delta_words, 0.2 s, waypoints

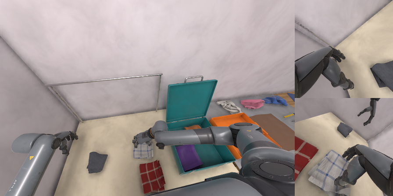R -31 706 250, -1 100 0, -100 -1 -4, 75, tips 17 1 124, 28 92 124, 6 93 124, -17 93 121. L -451 607 212, 4 98 -20, 18 -20 -96, 80, tips 17 2 123, 28 -94 125, 6 -95 124, -17 -94 121. Base. Head -10 45. Camera 758, 0 71 71, 100 0 0

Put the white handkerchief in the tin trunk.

R left 4 down 15 tipaway 0 open 1t500500500i500500500m500500500r500500500 L right 0 close 1t500500500i500500500m500501500r500500500 B500500500
